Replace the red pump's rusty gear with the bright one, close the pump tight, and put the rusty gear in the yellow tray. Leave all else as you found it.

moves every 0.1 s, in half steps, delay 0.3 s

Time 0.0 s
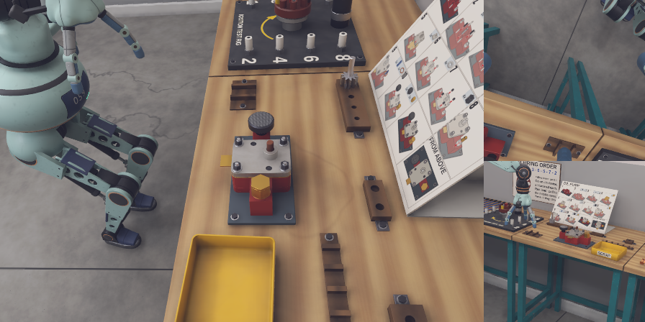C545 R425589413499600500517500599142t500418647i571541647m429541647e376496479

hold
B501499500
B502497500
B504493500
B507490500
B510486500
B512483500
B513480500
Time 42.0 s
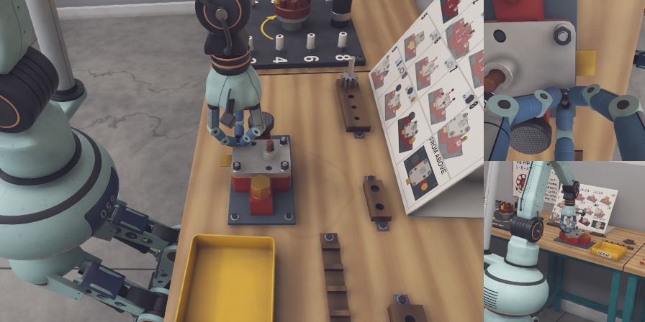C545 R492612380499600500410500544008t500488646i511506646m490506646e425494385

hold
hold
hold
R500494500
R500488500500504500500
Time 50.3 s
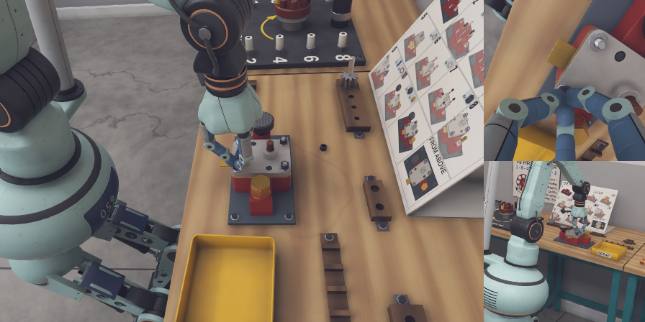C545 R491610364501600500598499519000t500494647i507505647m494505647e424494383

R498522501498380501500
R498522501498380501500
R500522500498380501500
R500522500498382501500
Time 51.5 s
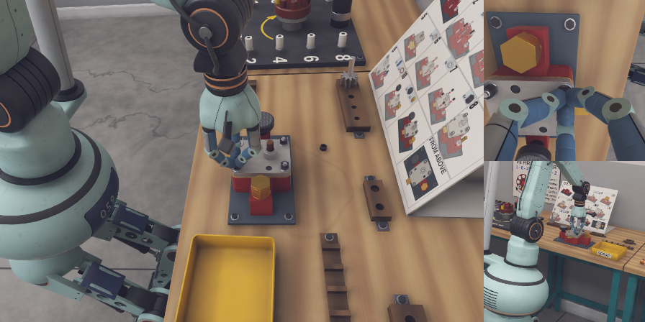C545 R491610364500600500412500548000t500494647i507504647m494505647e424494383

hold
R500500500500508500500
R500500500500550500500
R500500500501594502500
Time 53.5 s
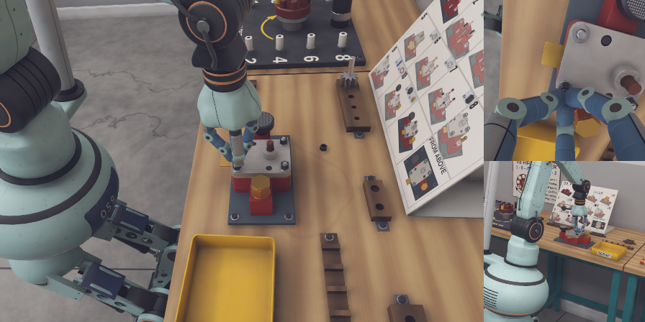C545 R491608364500600500586500449000t500493646i507504647m494505647e423494383

R500500500501618502500
R500500500501618502500
R500500500500618500500
R498500501500618500500
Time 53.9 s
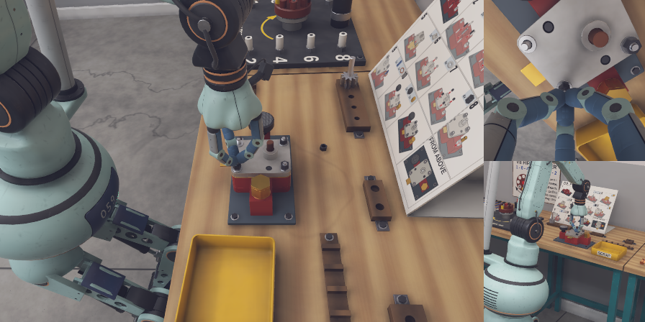C545 R491608364500600500514500401000t500493646i507504647m494505647e423494383

R498500501500618500500
R500502500500618500500
R500508500501620502500
R500514500501600502500
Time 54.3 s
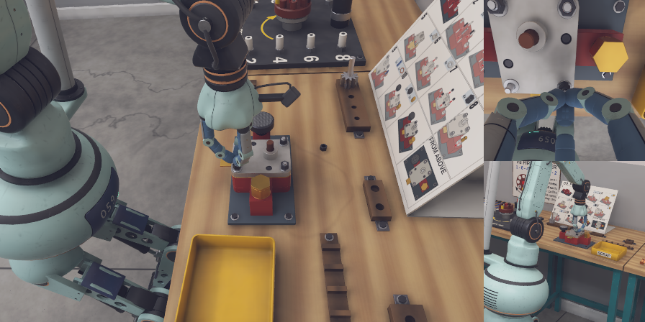C545 R491608364500600500424500435000t500493646i507504647m494505647e423494383

R502520499500518500500
R502524499499430498500
R500524500499390498500t500505498i494496497m507496497
R500524500498378501500t500509496i489493494m512493494
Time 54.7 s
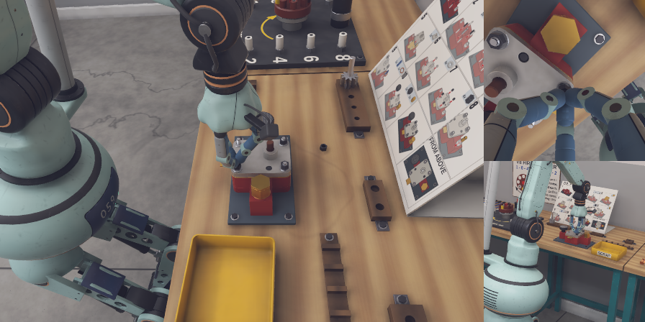C545 R491610364500600500400500493000t500493646i506505646m494505647e424494383

R500524500498380501500t500512494i487491491m515491491
R500524500500380500500i487491492
R498524501500376503500
R498524501498378501500
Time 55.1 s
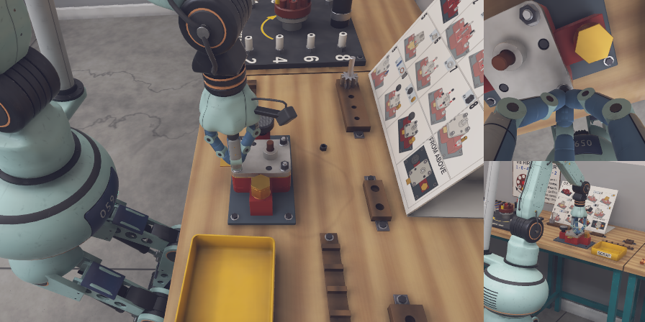C545 R491610364501600500435500424000t500494646i505505646m494504646e424494383

R500524500498380501500
R500522500498378501500t500511495i487491492
R500522500500378503500
R500524500501380502500
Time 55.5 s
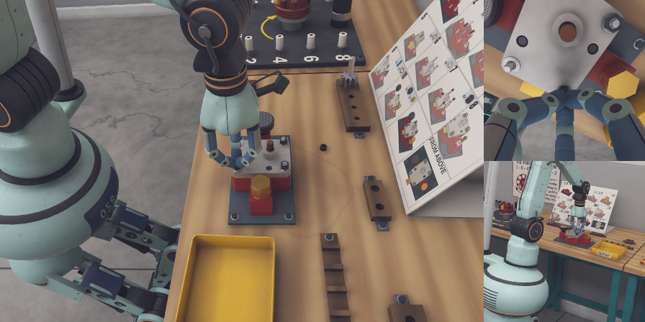C545 R491610364501600500519500402000t500495646i505505646m494504646e424494383

R499524498500382500500
R500524500497378500500
R500524500498378501500
R500524500500380500500
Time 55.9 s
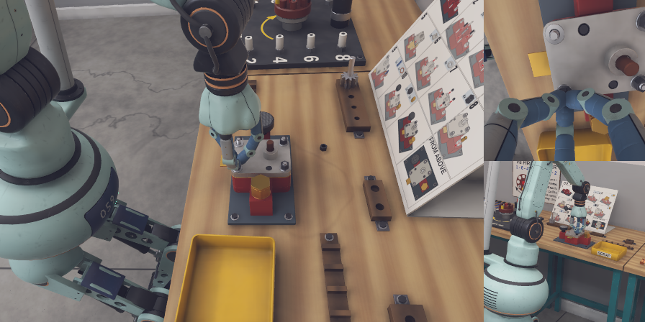C545 R491610364501600501588500453000t500495646i505505646m494504646e424494383

R500524500500380500500
R500524500498380501500
R500524500498380501500
R500524500500378500500
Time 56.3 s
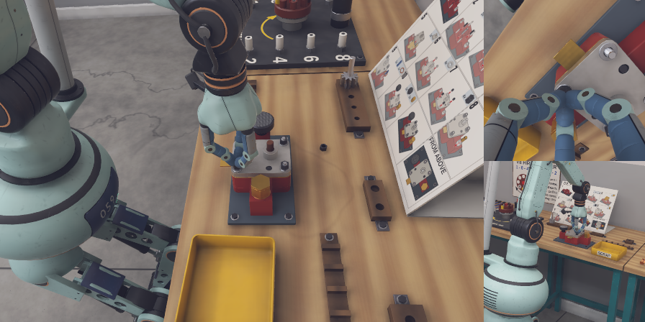C545 R491610364501600500591499541000t500495646i505505646m494504646e424494383

R500524500500380500500
R501524502498380501500
R501524502498376501500
R501524502500378500500
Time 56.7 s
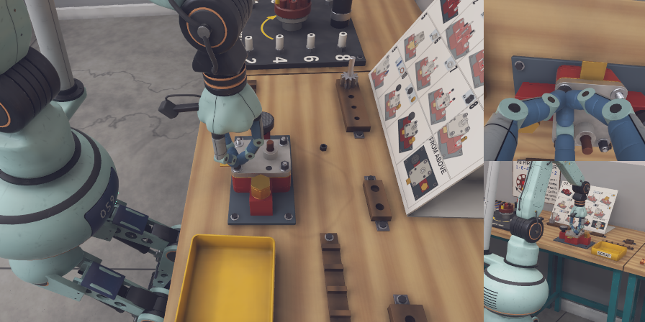C545 R491610364501600500526500597000t500495646i505505646m494504646e424494383

R500524500500378500500
R500520500500388500500
R500504503501428502500
R498488501
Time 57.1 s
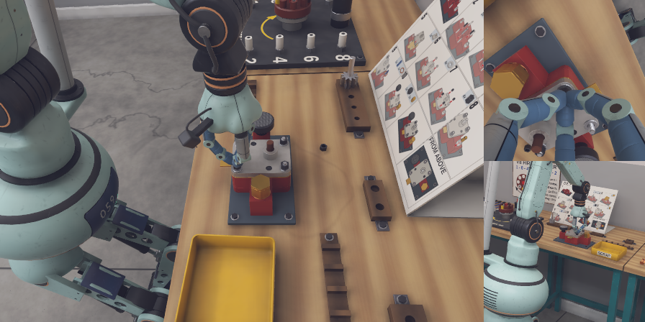C545 R491610364501600500431501573000t500495646i505505646m494504646e424494383

R500486500500494500500
hold
R500498500
hold
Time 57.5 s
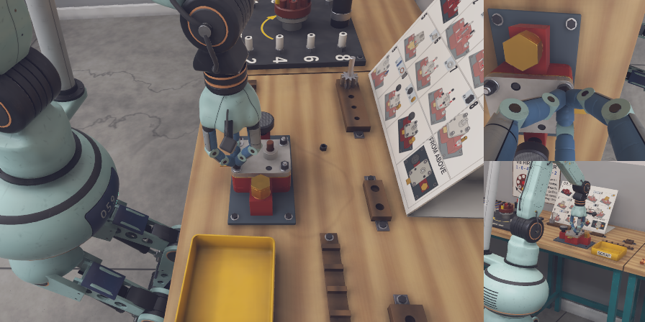C545 R491608364500600500412500548000t500495647i506504646m494504646e423494383

R500500500500508500500
R500500500500550500500
R500500500501594502500t500509495i489493493m511493493
R500500500501614502500t500503498i496497498m505497498
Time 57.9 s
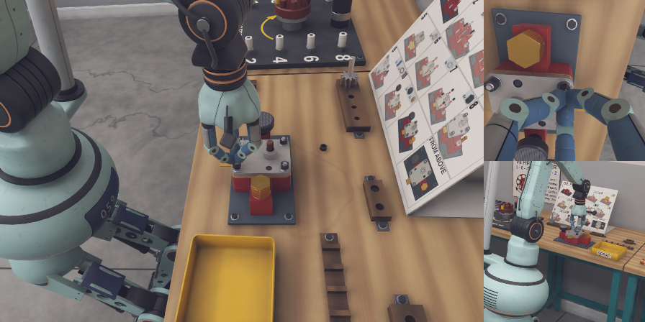C545 R491607364500600500412500548000t500495647i506504646m494504646e423494383

R500500500501618502500
R500500500500618500500m505497498
R500500500500616500500m505497497
R500502503501620502500
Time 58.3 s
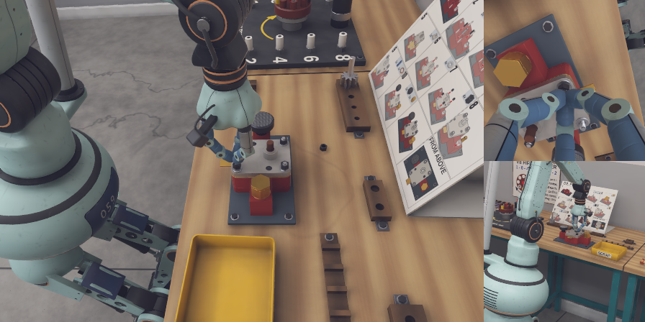C545 R491607364500600500464500593000t500494647i506505647m493505647e423494383

R500502500501620502500
R500500500501618502500t500504498
R500500500501618502500
R500500500500618500500
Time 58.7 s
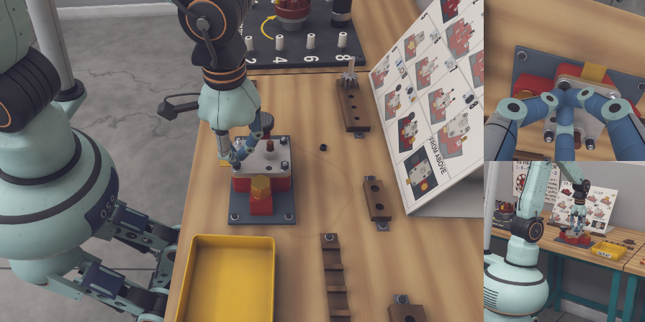C545 R491608364500600500551500586000t500493647i507504647m493504647e423494383

R500500500500616500500
R500500500501616502500i496498497
R500500500501620502500
R500500500500618500500
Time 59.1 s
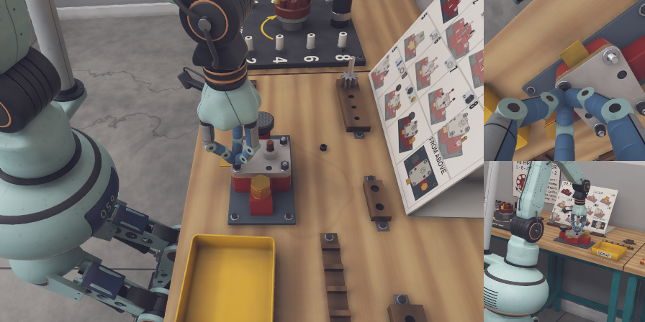C545 R491607364500600500600500504000t500493647i507504647m493504647e423494383

R500500500500618500500
R500500500500616500500
R500500500500618500500
R500500500502618499500
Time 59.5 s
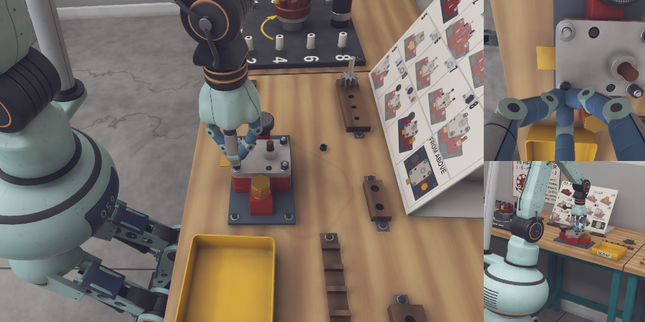C545 R491607364500600500573500432000t500493647i507505646m494504647e423494383

R500500500502618499500
R500500500501618502500
R500500500501620502500
R500500500500620500500t500503498i495497498
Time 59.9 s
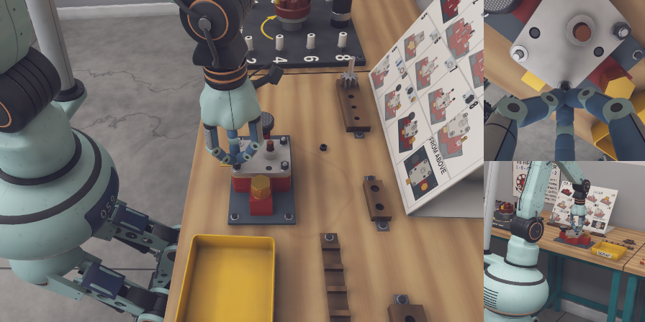C545 R491607364500600500492500400000t500493647i507505646m494504647e423494383

R500502500500618500500
R500508500501618502500
R500514500501600502500
R500520500500516500500
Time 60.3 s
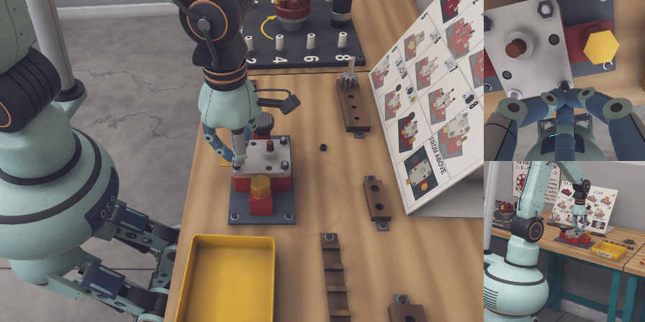C545 R491607364500600500416500445000t500493647i507505647m494504647e423494383

R500524500499430498500
R500524500499390498500m504499498
R501522502498380501500t500508496i492496496m509496496
R501522502498378501500t500512494i487493493m514494493
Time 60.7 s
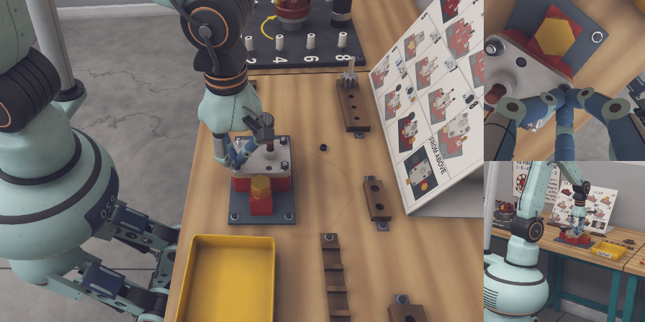C545 R491610364500600500402500480000t500493647i506504646m493503646e424494383

R500522500500378500500i487492492m514493492
R500522500500378500500t500512494
R502520499500380500500m514493493
R501520502501378502500t500512494m515492493
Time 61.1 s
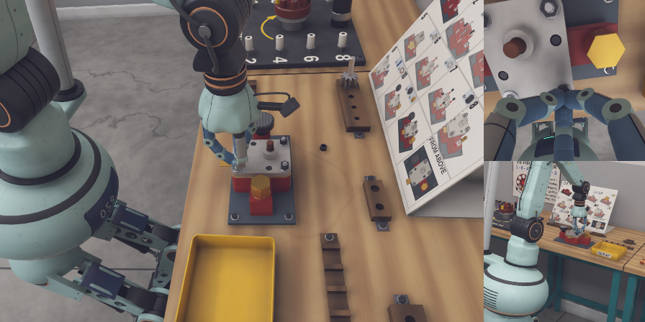C545 R491610364501600499454500411000t500493646i505504645m494503645e424494383

R501520502500378500500
R501520502500380500500
R501522502498378501500
R501522502498380501500
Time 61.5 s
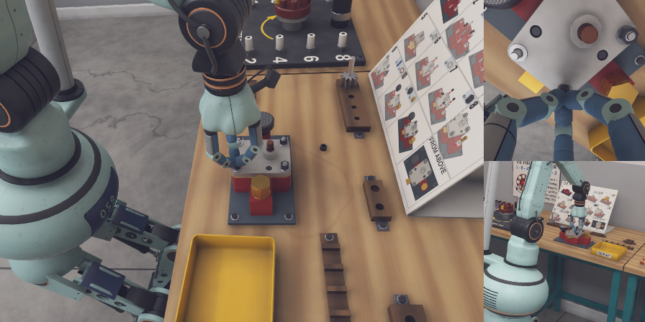C545 R491610364501600500541500409000t500494646i505504645m494503645e424494383

R501522502501380502500
R500522503501380502500
R500522503500380500500
R500522503498380501500
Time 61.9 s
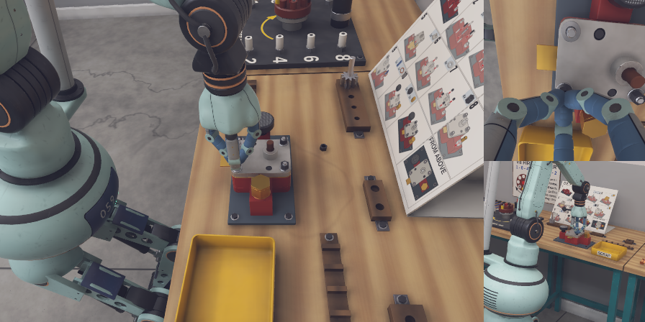C545 R491610364501600499597499475000t500494646i505504645m494502645e424494383

R500522503500382503500
R498522501500380503500
R498522501500378503500
R497522503498378501500
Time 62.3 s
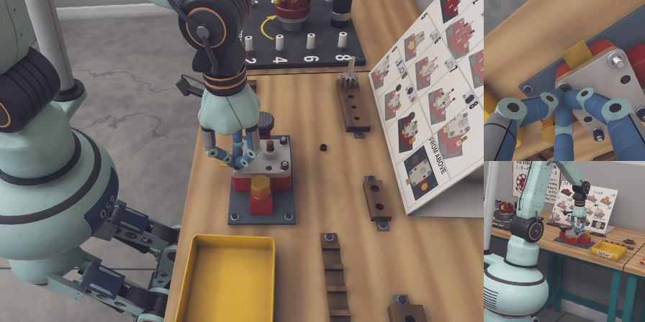C545 R492610364501600499580499560000t500493646i505504645m494502645e424494383

R497522500498380501500
R497522500500376503500
R497522500500380503500
R497522500498378501500
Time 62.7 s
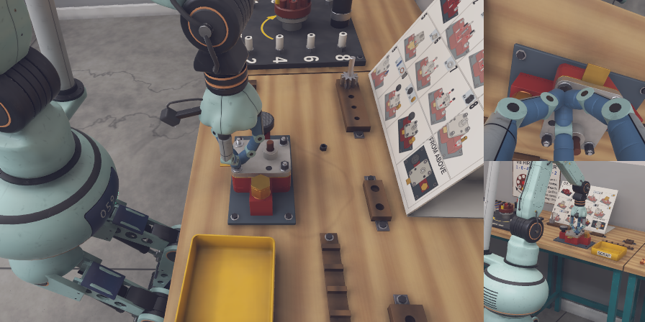C545 R492610364501600500503500600000t500493647i505504645m494502645e424494383

R497518500498388501500
R499502498498428501500
R499486498500472500500t500513494m514493492
R497484500500492500500
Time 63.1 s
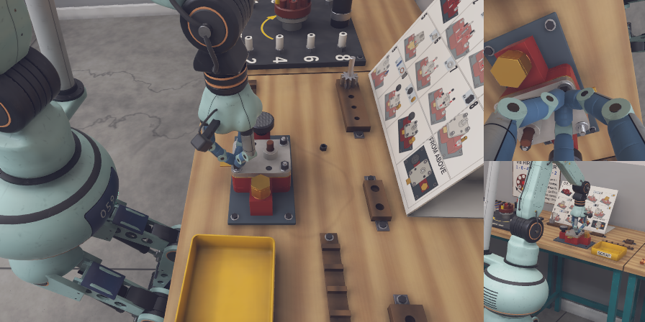C545 R491609365501600500425500566000t500493647i505504645m494502645e424494383

hold
hold
Rt500512493
R500500500500508500500
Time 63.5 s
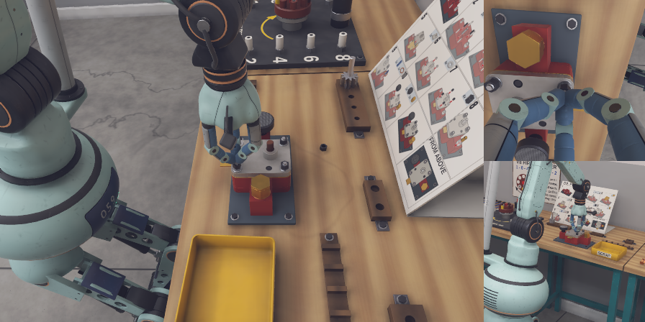C545 R491607364500600500412500548000t500494647i506504646m494503647e422494383

R500500500500550500500
R500500500501594502500t500506497i494495497m507496496
R500500500501616502500t500504498i497497498m504498498
R502500499500620500500t500504498
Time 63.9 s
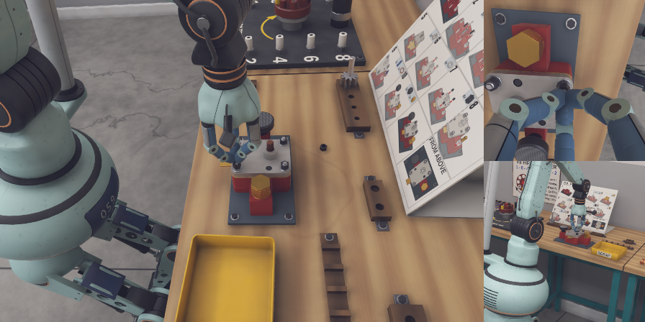C545 R491607364500600500416500554000t500494647i506504646m494503647e422494383

R500500500500616500500
R500502500501618502500t500504497
R500502500501620502500
R500500500501618502500
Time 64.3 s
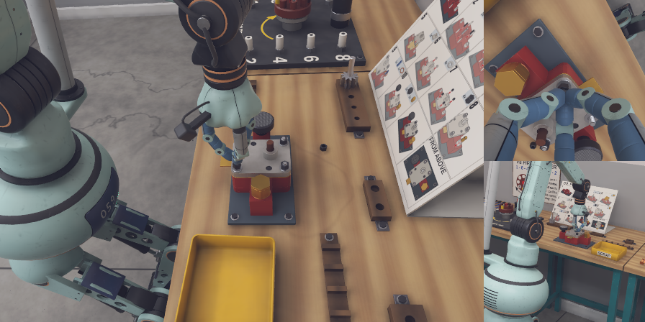C545 R491607364500600500485500599000t500493647i507505647m494504647e422494383

R500500500500618500500t500504498
R500500500500620500500
R500500500501620502500
R500500500501616502500
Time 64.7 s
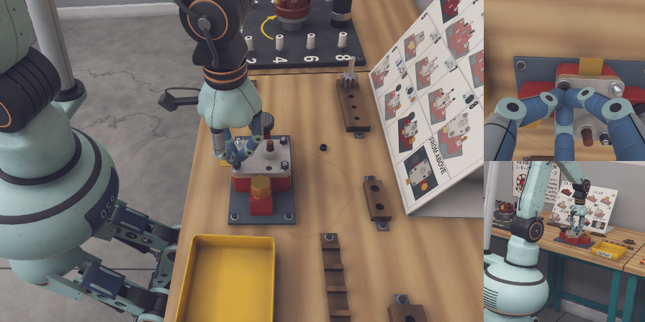C545 R491607364500600500568500573000t500493647i507504646m494504647e423494383

R500500500500616500500
R500500500500618500500
R500500500500620500500
R500500500500618500500
